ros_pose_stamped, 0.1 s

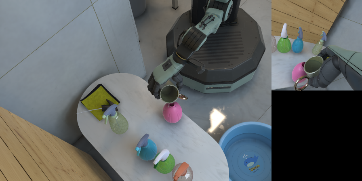R 523 -279 578, 17 4 -98, 26 -96 1, 70, tips 19 13 149, 27 101 150, 5 102 150, -16 98 145. Camera 1041 -250 1607, -45 -14 -88, -2 99 -15
pose: {position: {x: 0.5234, y: -0.2790, z: 0.5782}, orientation: {x: -0.987, y: -0.134, z: -0.089, w: 0.006}}
gripper: {position: 0.0695}
thumb: {thumb_x: 0.0194, thumb_y: 0.0128, thumb_z: 0.1489}
index: {index_x: 0.0273, index_y: 0.1013, index_z: 0.1499}
middle: {middle_x: 0.0049, middle_y: 0.1016, middle_z: 0.1497}
ring: {ring_x: -0.0165, ring_y: 0.0976, ring_z: 0.1449}

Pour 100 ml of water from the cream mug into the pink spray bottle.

pose: {position: {x: 0.5230, y: -0.2791, z: 0.5799}, orientation: {x: -0.988, y: -0.134, z: -0.081, w: 0.005}}
gripper: {position: 0.0548}
thumb: {thumb_x: 0.0217, thumb_y: 0.0522, thumb_z: 0.1406}
index: {index_x: 0.0271, index_y: 0.0772, index_z: 0.1470}
middle: {middle_x: 0.0052, middle_y: 0.0886, middle_z: 0.1477}
ring: {ring_x: -0.0161, ring_y: 0.0937, ring_z: 0.1449}
